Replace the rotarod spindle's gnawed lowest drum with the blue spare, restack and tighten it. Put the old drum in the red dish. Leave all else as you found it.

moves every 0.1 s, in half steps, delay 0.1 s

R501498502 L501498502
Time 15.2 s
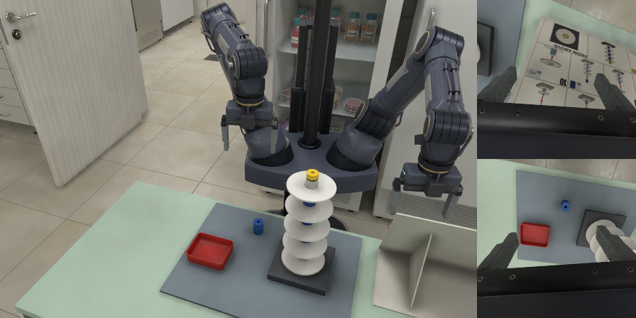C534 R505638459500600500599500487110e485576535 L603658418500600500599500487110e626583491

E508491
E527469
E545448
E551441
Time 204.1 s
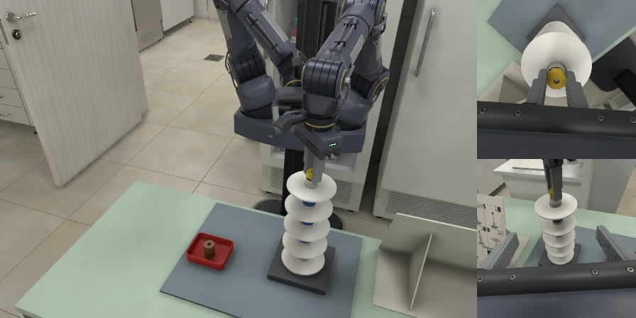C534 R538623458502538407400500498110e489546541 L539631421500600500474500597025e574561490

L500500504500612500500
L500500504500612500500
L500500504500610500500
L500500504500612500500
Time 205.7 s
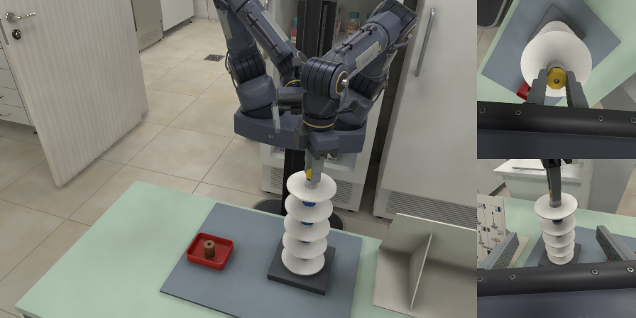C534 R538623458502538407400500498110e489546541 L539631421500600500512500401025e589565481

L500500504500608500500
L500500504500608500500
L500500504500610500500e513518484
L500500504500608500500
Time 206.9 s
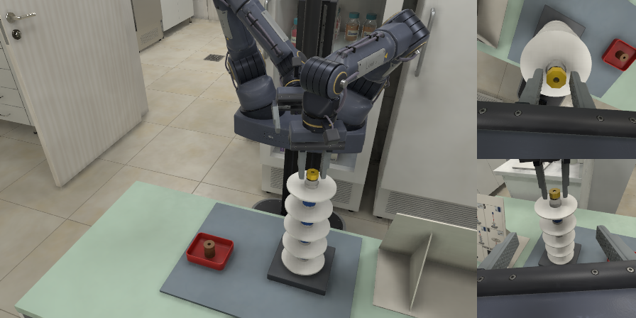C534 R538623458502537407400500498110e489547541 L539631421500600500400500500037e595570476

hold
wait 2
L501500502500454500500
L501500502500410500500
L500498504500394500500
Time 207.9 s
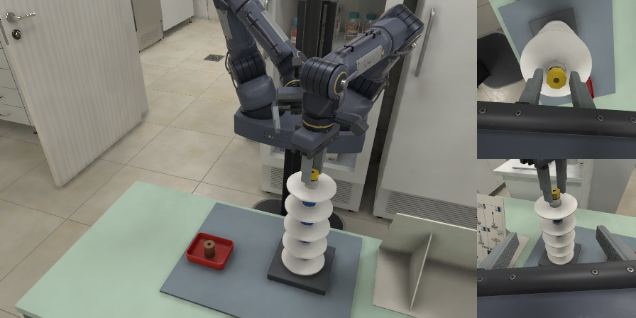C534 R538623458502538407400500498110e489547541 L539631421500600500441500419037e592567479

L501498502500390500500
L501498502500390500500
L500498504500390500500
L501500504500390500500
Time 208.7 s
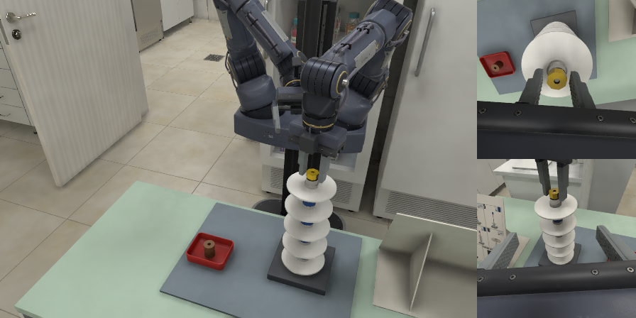C534 R538623458502538407400500498110e489546541 L539631421500600500585500447037e586563483

L501498502500390500500
L501498504500390500500
L501498502500390500500
L501498502500392500500
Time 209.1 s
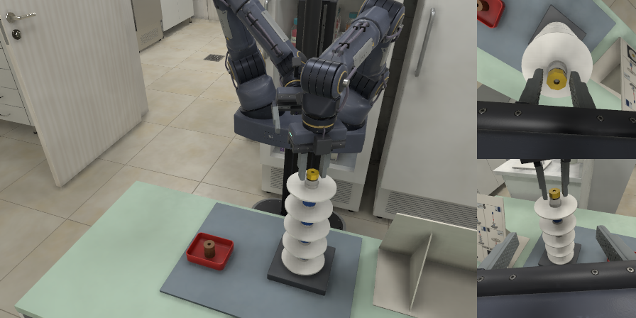C534 R538623458502538407400500498110e489546541 L539631421500600500596500526037e582562486

L499498503500390500500
L501500502500392500500
L501500502500390500500
L501498502500390500500
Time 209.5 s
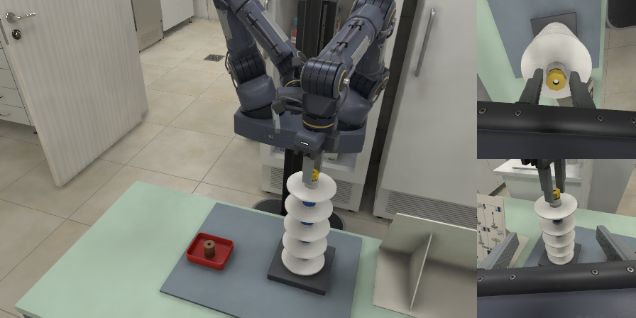C534 R538623458502537407400500498110e489546541 L539632421500600500548500588037e578561488

L501498502500390500500
L501498502500388500500
L501498502499394498500
L499498503499418498500
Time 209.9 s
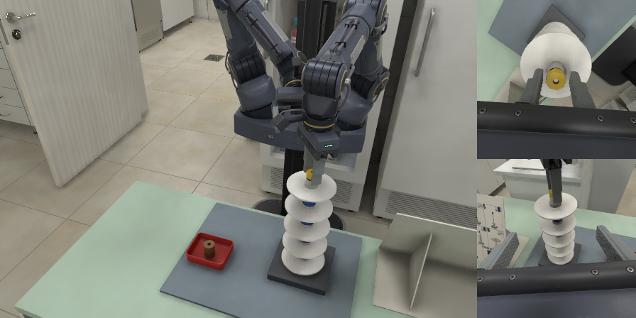C534 R538623458502538407400500498110e489546541 L539632421499600500467500595037e574561490

L499498503500446500463
L501498502500472500500
L503498501500490500500
L501500504
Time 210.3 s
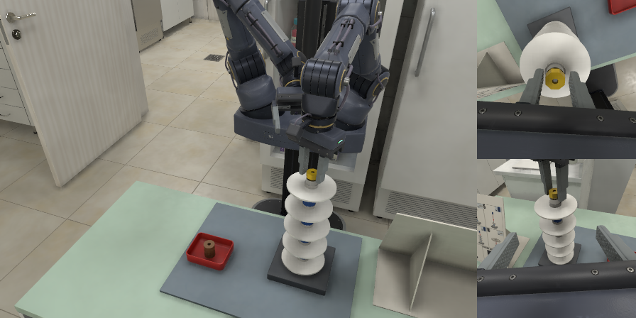C534 R538623458502538407400500498110e489546541 L539631421500600500430500571029e571561491

hold
L500500504500500500500
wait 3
L500500504500542500500
L500500504500584500500
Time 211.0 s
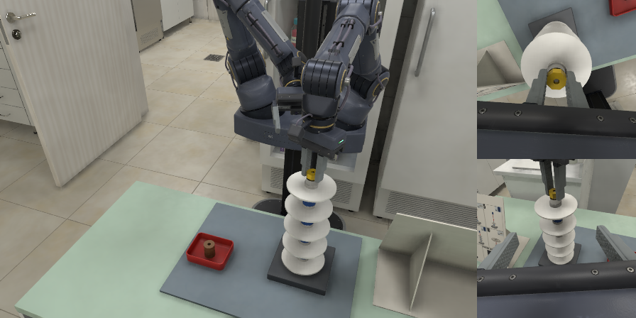C534 R538623458502538407400500498110e489546541 L539631421500600500429500570025e571561491

L500500504500602500500
L500500504500604500500
L500500504500604500500
L500500504501604502500
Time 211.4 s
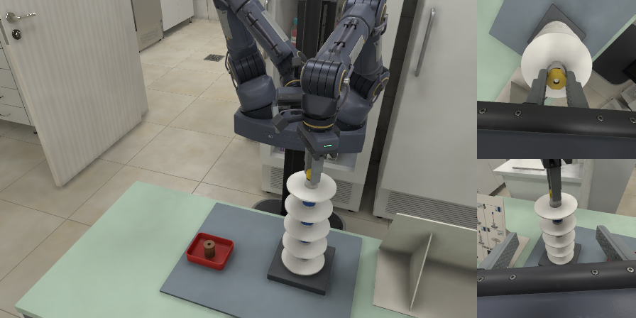C534 R538623458502538407400500498110e489546541 L539631421500600500488500599025e575561490

L500500504501602502500
L500500504500600500500
L500500504500600500500
L500500504500602500500
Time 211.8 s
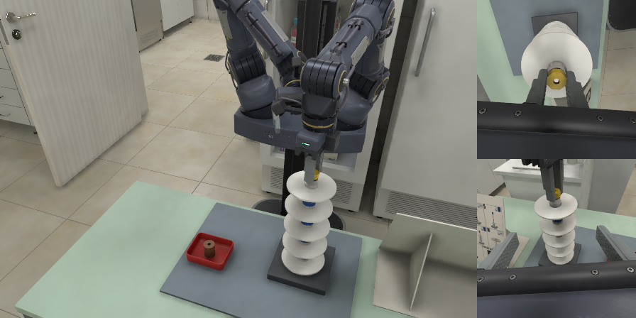C534 R538623458502538407400500498110e489546541 L539631421500600500560500580025e579561488

L500500504500602500500
L500500504502600499500
L499500503502600499500
L499500503500604500500
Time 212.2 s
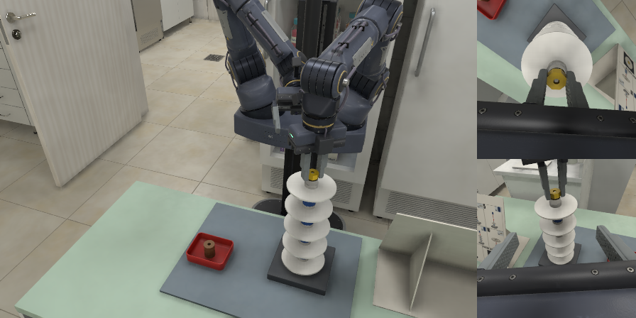C534 R538623458502538407400500498110e489546541 L539632421500600500598500517025e582562486

L499500503500600500500
L499500503500602500500
L499500503500602500500
L499500503500604500500
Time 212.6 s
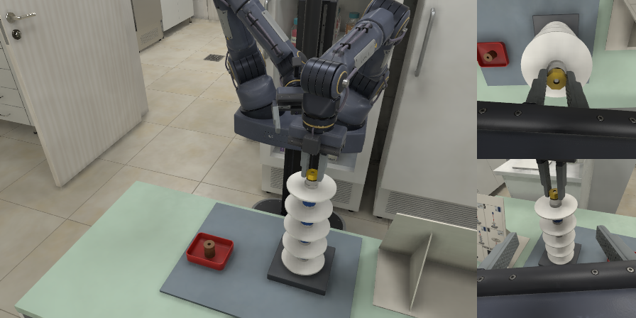C534 R538623458502538407400500498110e489546541 L539632421500600500584500445025e586563483

L499500503500602500500
L499500503500600500500
L497500503500602500500
L498500505500602500500e515514484
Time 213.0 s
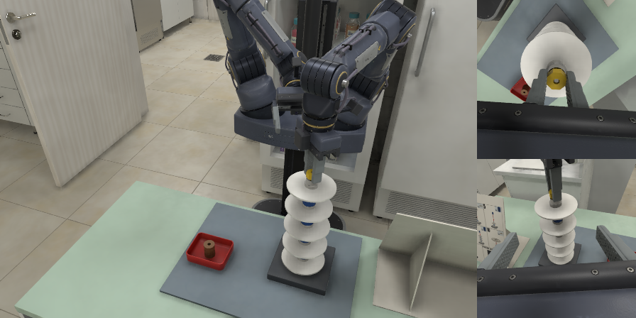C534 R538623458502538407400500498110e489546541 L539632421500600500523500403025e589565481

L498500505500606500500
L498500505500604500500
L498500505500576500500
L498500505500546500500
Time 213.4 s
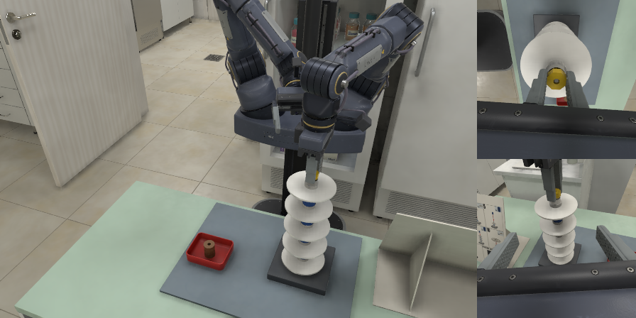C534 R538623458502538407400500498110e489546541 L539632421500600500449500414025e592567479

L498500505500530500500
L498500505500526500500
L498500505500526500500
L498500505500526500500
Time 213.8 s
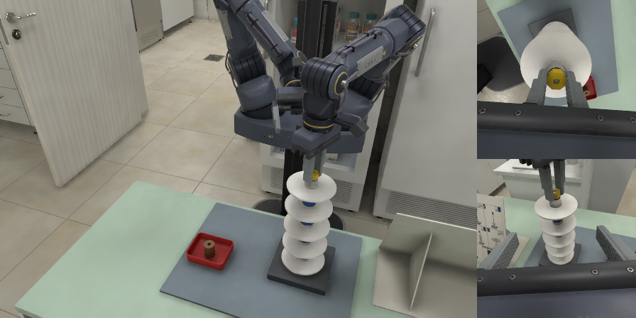C534 R538623458502538407400500498110e489546541 L539632421500600499428500431025e593568478

L498500505500526500500
L498500505500526500500
L498500505500526500500
L498500505500526500500
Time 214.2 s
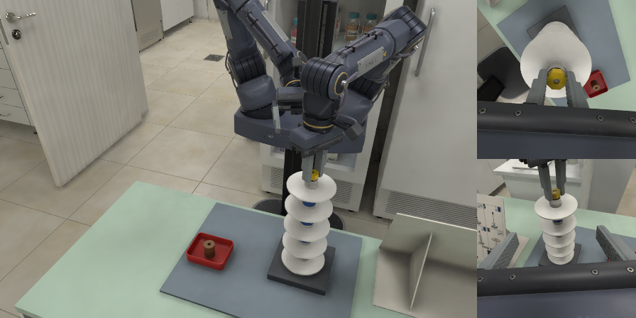C534 R538623458502538407400500498110e489546541 L539632421500600500416500445025e593568477

L498500505500526500500
L498500505500526500500
L498500505500526500500
L498500505500526500500
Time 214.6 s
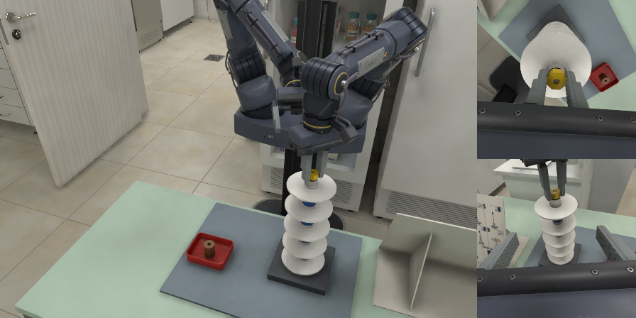C534 R538623458502538407400500498110e489546541 L539632421500600500408500462025e594569477

L500500504500526500500
L500500504500526500500
L500500504500526500500
L500500504500526500500
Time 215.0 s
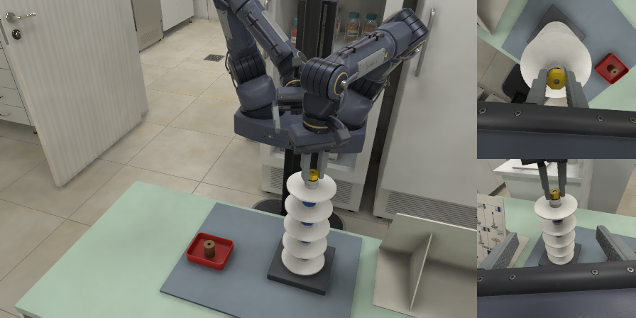C534 R538623458502538407400500498110e489546541 L539632421500600500402500479025e595569476

L498500505500520500500
L500500504500516500500
L500500504500514500500
L500500504500512500500
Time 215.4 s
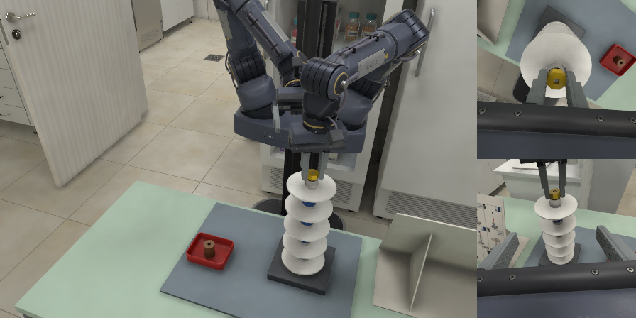C534 R538623458502538407400500498110e489546541 L539632421500600500400500494025e595570476

L500500504500512500500
L500500504500512500500
hold
hold
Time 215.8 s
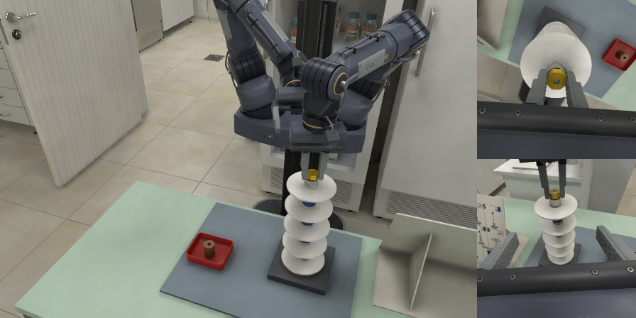C534 R538623458502538407400500498110e489546541 L539632421500600500400500502025e595570476

L500500504500502500518
hold
hold
hold
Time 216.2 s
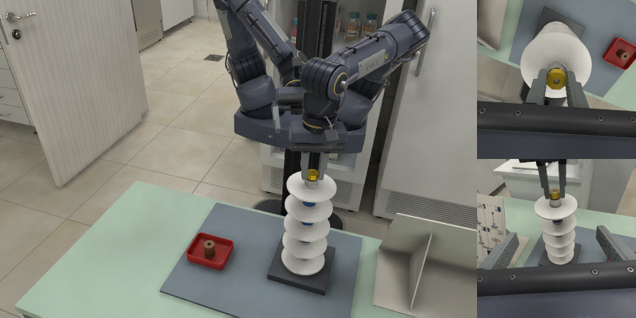C534 R538623458502538407400500498110e489546541 L539632421500600500400500503032e595570476

L501494502
L501476502
L503454503500500500540
L516444509500500500540
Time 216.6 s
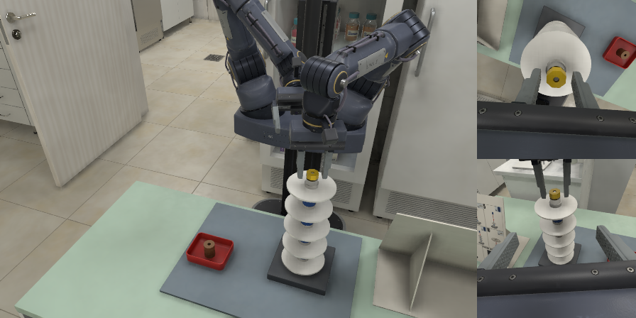C534 R538623458502538407400500498110e489546541 L539630421500600500400500504043e595569476

L535444514500498500540
L565462524500498500539
L585484532
L597494536
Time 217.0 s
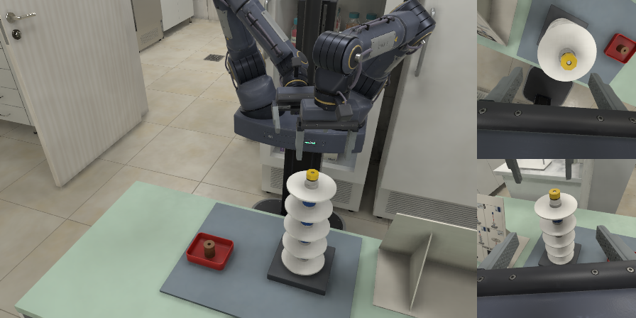C534 R538623458502537407400500498110e489546541 L546620424500600500400500503100e601564481

L597496536
L599498535
L597498536
L595496536
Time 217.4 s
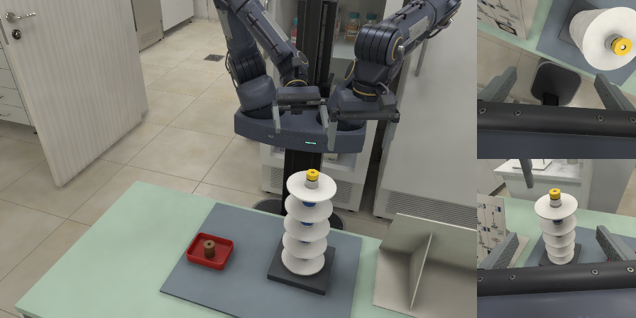C534 R538623458502538407400500498110e489546541 L567619431499600500400499503110e617556492

L590496534
L570498527
L548498518
L525498510
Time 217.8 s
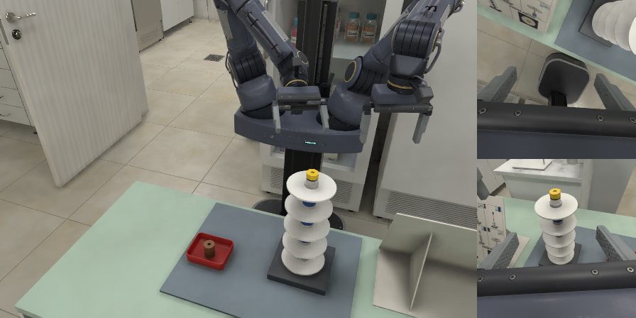C534 R538623458502537407400500498110e489546541 L586619438499600500400499503110e626551505

L507498506
hold
hold
hold
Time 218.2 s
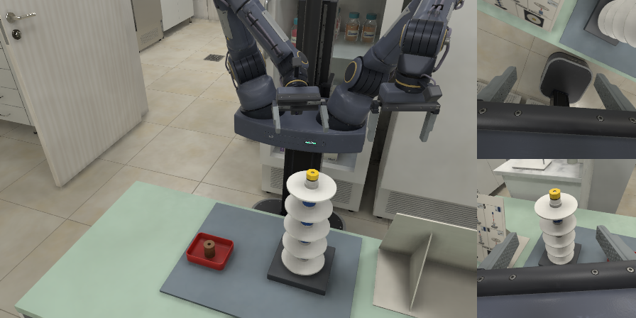C534 R538623458502538407400500498110e489547541 L589619439499600500400499503110e627550507

hold
hold
hold
hold
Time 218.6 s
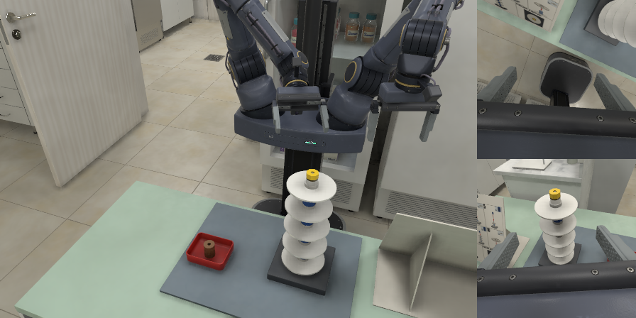C534 R538623458502538407400500498110e489546541 L589619439500600500400500503110e627550507

hold
hold
hold
hold
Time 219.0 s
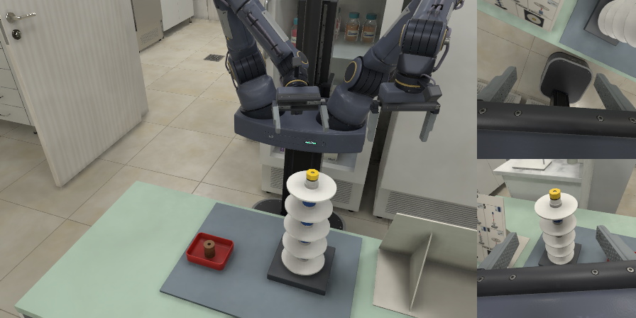C534 R538623458502538407400500498110e489546541 L589619439500600500400500503110e627550507

done
